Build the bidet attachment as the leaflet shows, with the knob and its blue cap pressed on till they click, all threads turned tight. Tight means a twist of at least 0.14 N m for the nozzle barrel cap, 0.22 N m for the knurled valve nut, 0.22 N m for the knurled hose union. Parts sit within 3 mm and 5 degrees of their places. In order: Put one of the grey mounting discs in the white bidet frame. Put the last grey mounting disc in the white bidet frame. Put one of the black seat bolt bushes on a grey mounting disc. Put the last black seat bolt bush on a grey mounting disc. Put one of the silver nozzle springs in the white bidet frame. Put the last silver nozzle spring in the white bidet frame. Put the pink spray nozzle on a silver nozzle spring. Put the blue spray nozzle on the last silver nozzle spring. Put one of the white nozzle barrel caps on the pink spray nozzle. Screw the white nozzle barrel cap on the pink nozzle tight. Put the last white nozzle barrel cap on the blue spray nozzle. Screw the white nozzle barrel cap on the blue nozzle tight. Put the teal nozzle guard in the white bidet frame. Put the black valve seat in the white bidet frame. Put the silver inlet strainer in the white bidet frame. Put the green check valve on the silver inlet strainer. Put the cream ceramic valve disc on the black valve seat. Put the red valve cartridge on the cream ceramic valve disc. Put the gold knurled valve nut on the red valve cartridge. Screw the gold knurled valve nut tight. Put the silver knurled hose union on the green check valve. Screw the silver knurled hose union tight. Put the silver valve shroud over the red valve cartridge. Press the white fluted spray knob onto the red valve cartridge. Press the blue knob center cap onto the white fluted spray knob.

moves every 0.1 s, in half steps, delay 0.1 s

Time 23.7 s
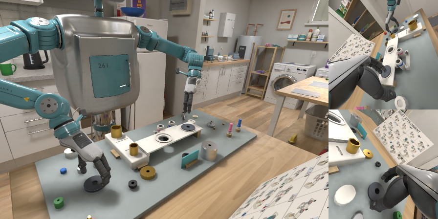C523 R454598351501600500587499450071t515504625i524590626m507590625e364525364 L532578443500600498516502599066t515494625i524413626m506413626e538528542

L499504576501492501500
L501512552500494500500
L501516530500496500500
L501512513
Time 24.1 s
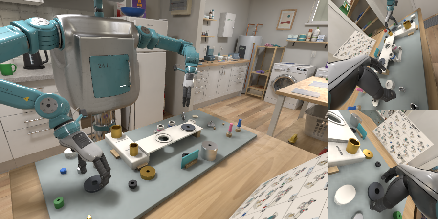C523 R454598351501600500587499450071t515504625i524590626m506590625e364525364 L531578462501600498509502600066t515494625i524413626m506413626e533519558

hold
hold
hold
hold
R501508499
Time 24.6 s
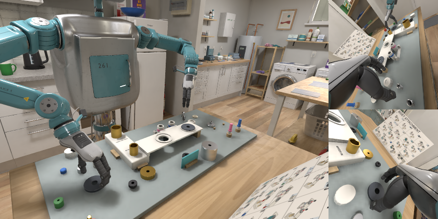C523 R454598351501600500587499450071t515504625i524590626m506590625e364525364 L532579464500600498508502600066t515494625i524413626m506413626e533519559

R500516497
R500518497
R500514500
R500510500
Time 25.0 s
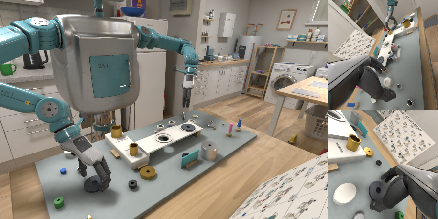C523 R454601351501600500587499450071t515504625i524590626m506590625e364526364 L532579464500600498508502600066t515494625i524413626m506413626e533519559

R500508500
R500508500
hold
hold
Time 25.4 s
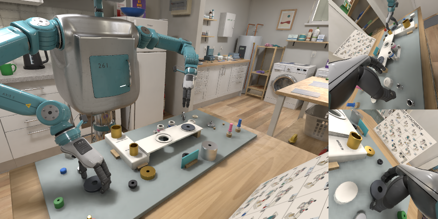C523 R454603351501600500587499450071t515504625i524590626m506590625e365527364 L532579464500600498508502600066t515494625i524413626m506413626e533519559

hold
R500502500
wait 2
Rt500504500i500496500m500495500
hold
Ri500496500
Rt500504500i500496500m500495500
Rt500504500i500496500m500495500
